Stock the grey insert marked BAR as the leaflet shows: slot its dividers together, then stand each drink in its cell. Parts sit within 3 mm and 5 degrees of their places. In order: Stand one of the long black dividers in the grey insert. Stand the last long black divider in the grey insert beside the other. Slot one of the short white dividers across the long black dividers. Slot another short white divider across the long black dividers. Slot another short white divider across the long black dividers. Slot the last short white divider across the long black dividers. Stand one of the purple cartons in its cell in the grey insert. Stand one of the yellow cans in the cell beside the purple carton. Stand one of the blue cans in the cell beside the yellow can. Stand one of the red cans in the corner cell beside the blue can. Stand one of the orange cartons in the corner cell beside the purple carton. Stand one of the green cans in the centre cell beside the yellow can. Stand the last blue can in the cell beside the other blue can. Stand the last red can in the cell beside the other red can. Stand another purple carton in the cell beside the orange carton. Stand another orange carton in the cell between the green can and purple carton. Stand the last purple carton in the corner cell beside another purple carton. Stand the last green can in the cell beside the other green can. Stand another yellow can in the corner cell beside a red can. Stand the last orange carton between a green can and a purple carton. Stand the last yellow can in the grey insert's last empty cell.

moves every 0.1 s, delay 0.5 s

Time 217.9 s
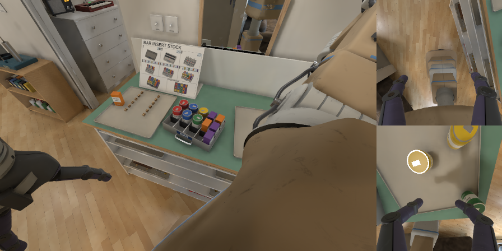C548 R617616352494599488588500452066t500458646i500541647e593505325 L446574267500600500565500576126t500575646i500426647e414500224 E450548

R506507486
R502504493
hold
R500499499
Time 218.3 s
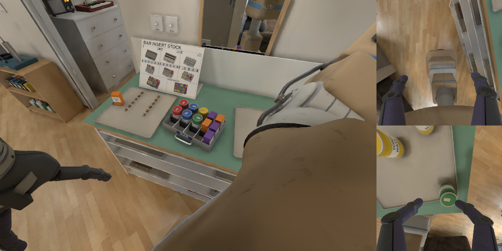C548 R630617334494599488589500455066t500458646i500541647e598505319 L446574267500600500565500576126t500575646i500426647e414500224 E450548

hold
hold
hold
hold
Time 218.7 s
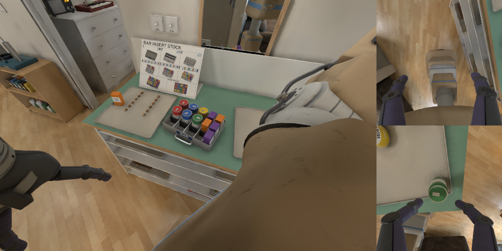C548 R632620329494599488589500455066t500458646i500541647e600506318 L446575267500600500565500576126t500575646i500426647e414500224 E450548

R499507500
R498515501
R498519501
R499518500
R500514499
R499509498t500506500i500494500
Rt500512500i500488500
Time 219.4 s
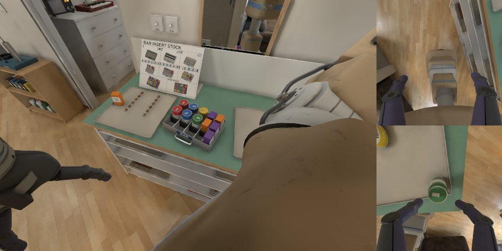C548 R632622330494599488589500454066t500458646i500541647e601509320 L446575267500600500565500576126t500575646i500426647e414500224 E450548

Rt500505500i500496500
Rt500504499i500493499
Rt500508498i500488497
R500499499t500514497i500480495
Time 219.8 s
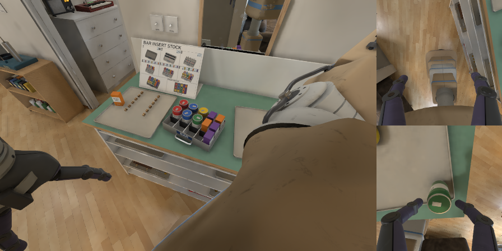C548 R632630330494599487589500455066t500458646i500541647e602515321 L446574267500600500565500576126t500575646i500426647e414500224 E450548

R500497499i500482496
R500490499i500482496
R500479499
R499462499
R496449501500501501500
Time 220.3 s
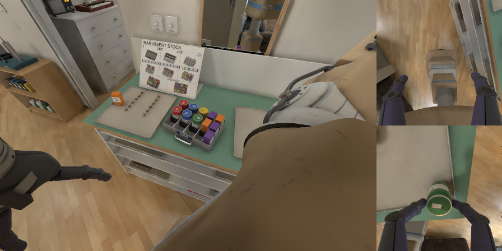C548 R632630330494599487589500455048t500468645i500532646e602515321 L446574267500600500565500576126t500575646i500426647e414500224 E450548

R483448509500505501500
R468456518500510500500e479466493
R456469525500513500500
R450482528500514501500
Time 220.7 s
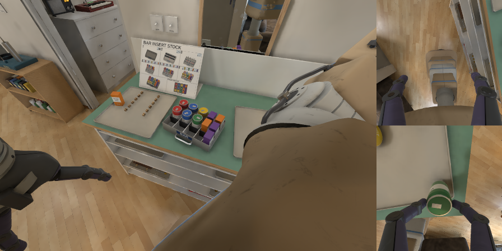C548 R632622330494599488589499455047t500468646i500531646e599508319 L446574267500600500565500576126t500575646i500426647e414500224 E450548

R444490531500515502500
R441496531500515501500
R436498530500515501500
R433498527500515501500
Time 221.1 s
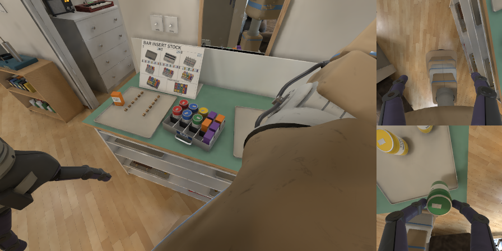C548 R620604338494599489583499444047t500468646i500531646e591493317 L446575267500600500565500576126t500575646i500426647e414500224 E450548

R431498525501515501500
R428498522501515501500
R423498518501516501500
R422498514500516501500
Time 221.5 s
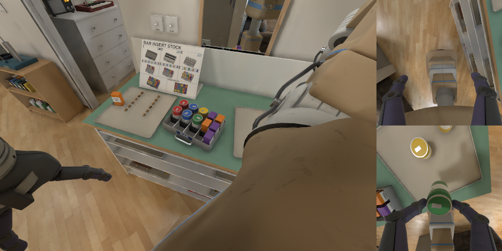C548 R594602352491599490568499427047t500468646i500531646e584489320 L446575267500600500565500576126t500575646i500426647e414500224 E450548

R423497510500515501500
R425497506501515501500
R427497502501515501500e468507522
R431497499501515501500e462505520
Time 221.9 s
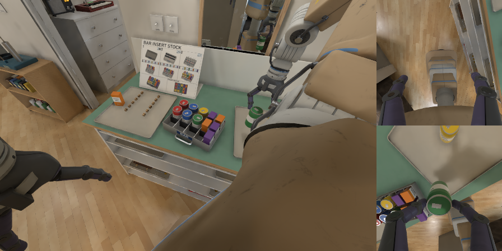C548 R563602362489599493550499413047t500468646i500531646e579491326 L446575267500600500565500576126t500575646i500426647e414500224 E450548

R436500497501514502500
R446503497501513502500e469512516
R463505498500509501500e478513513
R479506498500505501500e485510509
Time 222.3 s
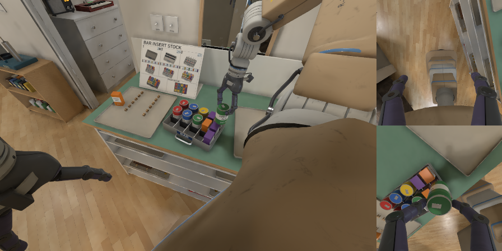C548 R531602366488599495529499404047t500468646i500531646e568494336 L446575267500600500565500576126t500575646i500426647e414499224 E450548

R491503498
hold
R500498499
R500498499500500501500
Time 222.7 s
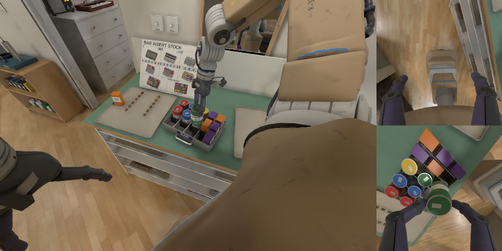C548 R508604365488599498511499401047t500468646i500531646e554498343 L446575267500600500565500576126t500575646i500426647e415499224 E450548

hold
hold
hold
R500502498501501500500
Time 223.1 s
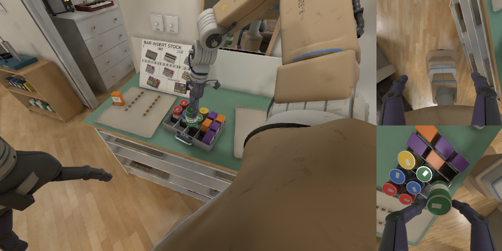C548 R505606365487599498509500400047t500468646i500531646e552499344 L446574267500600500565500576126t500575646i500426647e415499224 E450548

R500507498
R500513498
R500517499
R500519499
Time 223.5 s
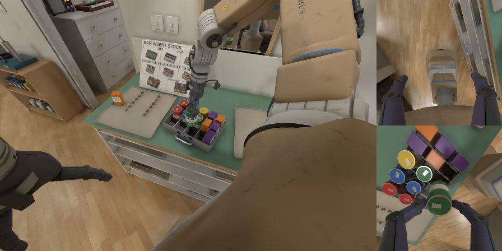C548 R505606365486599498509499400047t500468646i500531646e553499344 L446575267500600500565500576126t500575646i500426647e415499224 E450548

R500520499
R501519498
R501518498
R501517499
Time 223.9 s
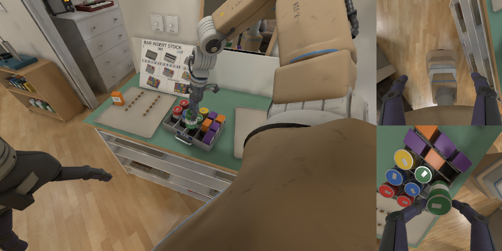C548 R505612365486599499508500400047t500468646i500531646e551502346 L446575267500600500565500576126t500575646i500426647e415499224 E450548

R500517498
R500515498
R501511499
R500505499
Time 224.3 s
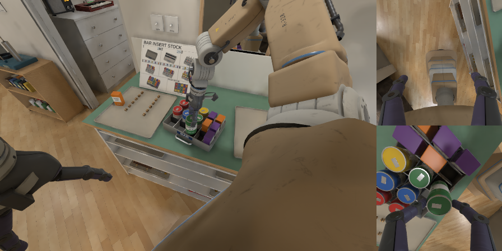C548 R505621365486599499508500400047t500468646i500531646e548508349 L446575267500600500565500576126t500575646i500426647e415499224 E450548

hold
hold
hold
R501500498
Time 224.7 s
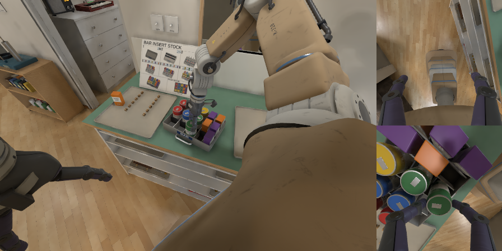C548 R505629365486599499508500400047t500468646i500531646e546513351 L446575267500600500565500576126t500575646i500426647e415499224 E450548

R501503498500500499500t500510498i500486497
R500502499t500503499i500495499
Rt500499500i500501500
Rt500497500i500503500
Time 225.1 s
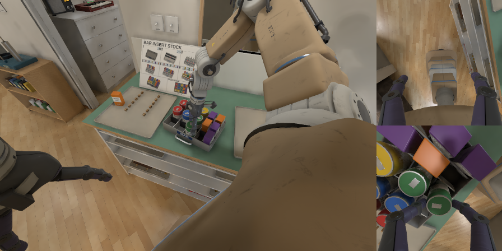C548 R505629365486599499508500400047t500468646i500531646e546514352 L446575267500600500565500576126t500575646i500426647e415499224 E450548

Rt500495500i500505500
hold
hold
hold
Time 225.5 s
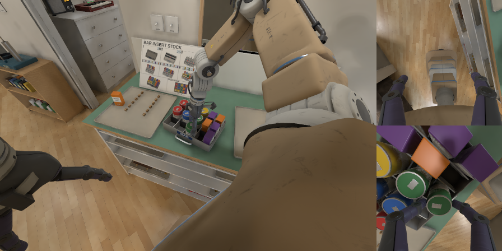C548 R505631365487599499509500400049t500467645i500533646e545515352 L446575267500600500565500576126t500575646i500426647e415499224 E450548

R501497498
R500491498
R502483499t500496501i500504501
R511473500500500499500
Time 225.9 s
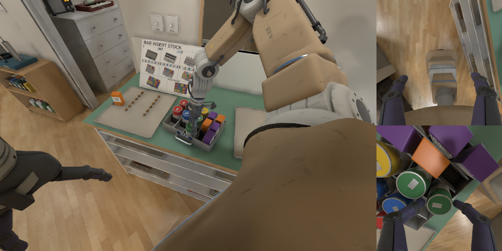C548 R505631365487599499508500400058t500462645i500537646e545515352 L446575267500600500565500576126t500575646i500426647e415499224 E450548

R523468501501500498500i500503500
R541473504501501497500t500499500
R556482506500501496500e536487488
R564490507500501495500
R566495507500500494500
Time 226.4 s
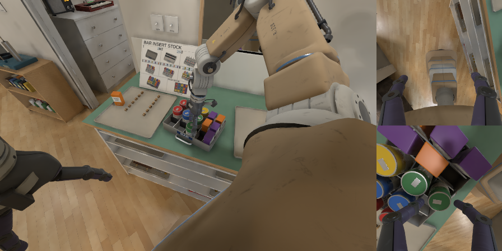C548 R507624365487599499508500400064t500459646i500540647e549510350 L446575267500600500565500576126t500575646i500426647e415499224 E450548

R565498507500500493500
R566499507501501494500
R565499507501501494500
R565498506500500494500
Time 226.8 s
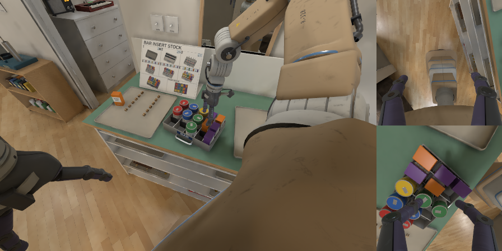C548 R529616368492600500507501400066t500458646i500541646e565504344 L446575267500600500565500576126t500575646i500426647e415500224 E450548

R566498507500500494500e507498494
R563498507501501494500
R565498507501501494500
R564498507501501494500
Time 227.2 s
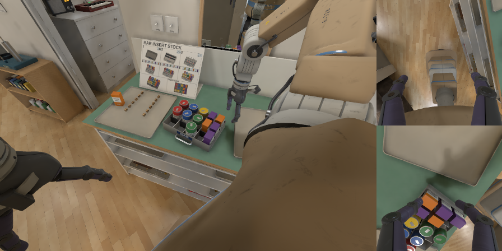C548 R557616372499600500506500400066t500458646i500541646e576503339 L446575267500600500565500576126t500575646i500426647e414500224 E450548

R560501506501500495500
R554504505501500495500
R537507503
R520507501501500497500
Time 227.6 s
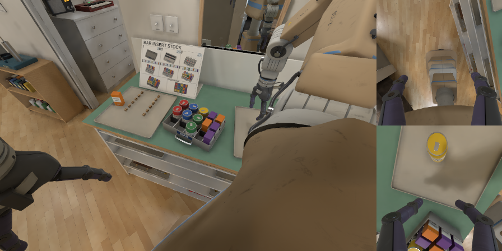C548 R585616375507600500505500400066t500458646i500541646e580502336 L446575267500600500565500576126t500575646i500426647e414500224 E450548

R508504500
hold
hold
hold
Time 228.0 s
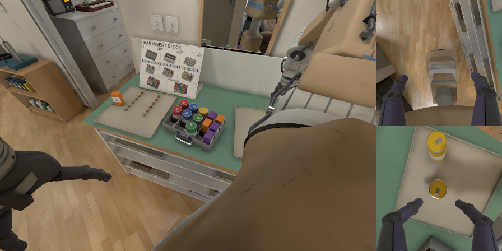C548 R607618378512599500505500400066t500458646i500541646e583508337 L446575267500600500565500576126t500575646i500426647e414500224 E450548

hold
hold
hold
R499507500499501501500
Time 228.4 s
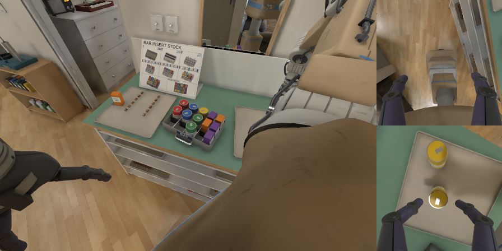C548 R609620378514599501505501400066t500458646i500541646e584510337 L446575267500600500565500576126t500575646i500426647e414500224 E450548

R498515501
R498519500
R499517499
R500513498
R500508498t500506500i500494500
R500503498t500512500i500488500
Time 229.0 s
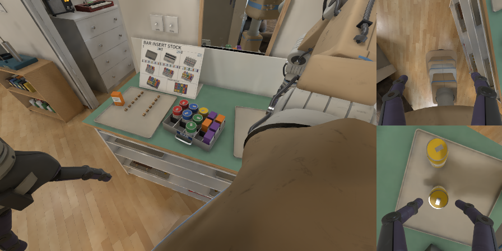C548 R609623379513599500504499400066t500458646i500541646e584513339 L446575267500600500565500576126t500575646i500426647e414500224 E450548

Rt500508500i500492500
Rt500504499i500493499
Rt500507498i500488498
Rt500512497i500482496
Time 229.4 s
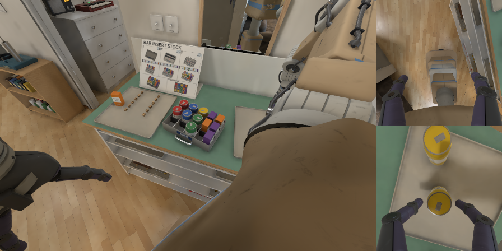C548 R609630379513599500504499400064t500459646i500540646e585518340 L446575267500600500565500576126t500575646i500426647e414500224 E450548

R500496499
R500489499t500514497i500482496
R500479499
R500462498
R500448496500501500500t500513497i500481495
R503445488500509500500
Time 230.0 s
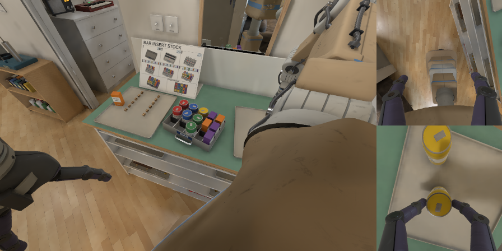C548 R609631378513599500504499400047t500467646i500531646e585518340 L446575267500600500565500576126t500575646i500426647e414500224 E450548

R507451478500518500500
R510466469500527500500
R513479461499534500500
R514491457499536501500
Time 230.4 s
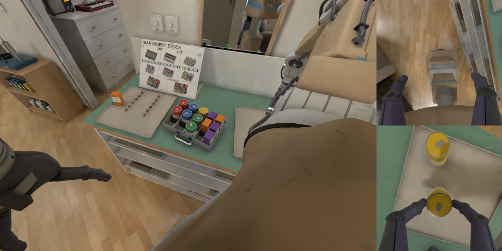C548 R609619378514599500504500400047t500468646i500532646e583507336 L446575267500600500565500576126t500575646i500426647e414500224 E450548

R513496458500536501500
R514497457499537500500
R514498457499536500500
R512501459500534500500
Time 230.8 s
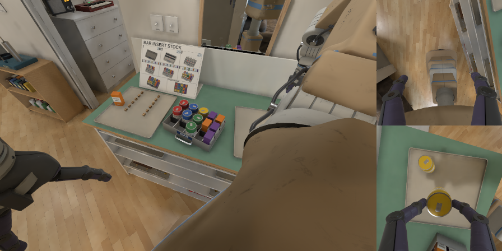C548 R612602368513599497473501404047t500468646i500531646e585495326 L446575267500600500565500576126t500575646i500426647e414500224 E450548

R511503463500531500500
R508505474499522500500
R505507485499513500500
R502505493
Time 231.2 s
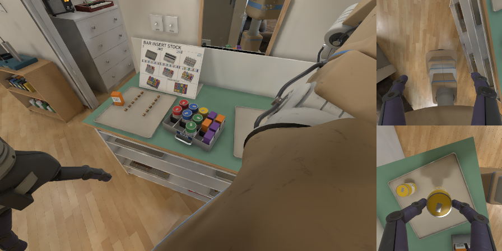C548 R618600350509599490427500432047t500468646i500531646e591493315 L446575267500600500565500576126t500575646i500426647e414500224 E450548

hold
hold
hold
B501500500
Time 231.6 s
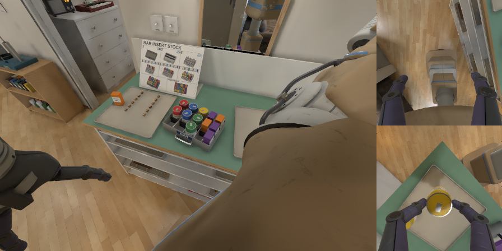C548 R621603337504599487406500466047t500468646i500531646e596494309 L446575267500600500565500576126t500575646i500426647e414500225 E450548

B504502500
B508504500
B513505500
B517507501
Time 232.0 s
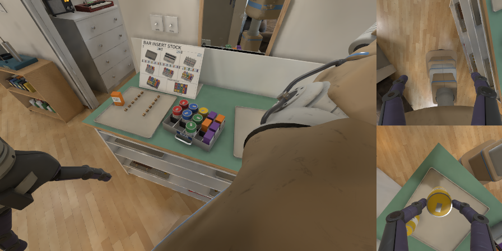C548 R622604336504599487405500468047t500468646i500531646e597494309 L446575267500600500565500576126t500575646i500426647e414500224 E450548

B521509501
B526511500
B530512500
B533514501
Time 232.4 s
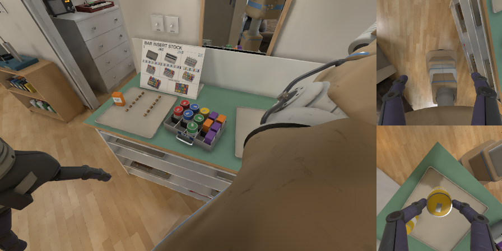C548 R621604336504599487405500468047t500468646i500531646e596494309 L445575267500600500565500576126t500575646i500426647e413500225 E450548

B537515501
B540517501
B543518501
B546519501
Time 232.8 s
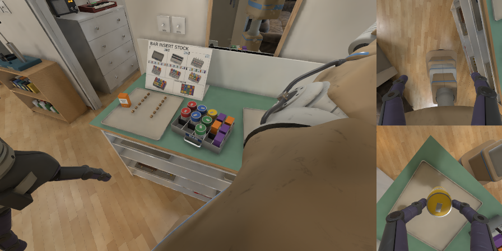C548 R621604336504599487405500468047t500468646i500531646e596494309 L445575267500600500565500576126t500575646i500426647e413500224 E450548

B549520501
B550521501
B551522501
B554522501
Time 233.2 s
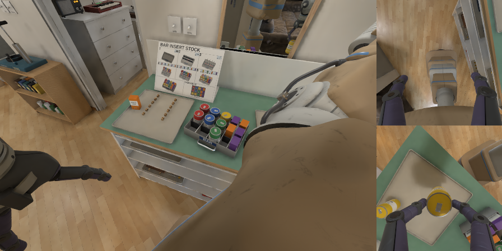C548 R621604336504599487405500468047t500468646i500531646e596494309 L445575267500600500565500576126t500575646i500426647e414500224 E450548

B554522501
B554522501
B554523501
B554523501
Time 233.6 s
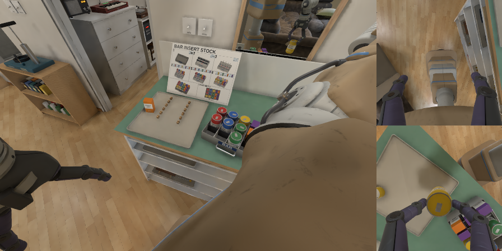C548 R621604336504599487405500468047t500468646i500531646e596494309 L446575267500600500565500576126t500575646i500426647e414500224 E450548

B553522501
B553522501
B551521501
B549521501
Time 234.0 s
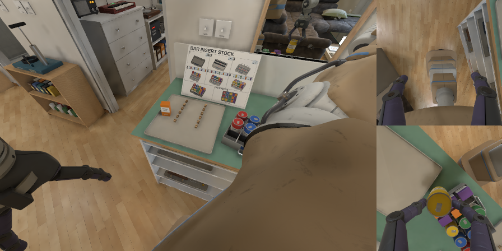C548 R622604336504599487405500468047t500468646i500531646e596494309 L446575267500600500565500576126t500575646i500426647e414500224 E450548

B546519501
B544518501
B541517501
B539516501
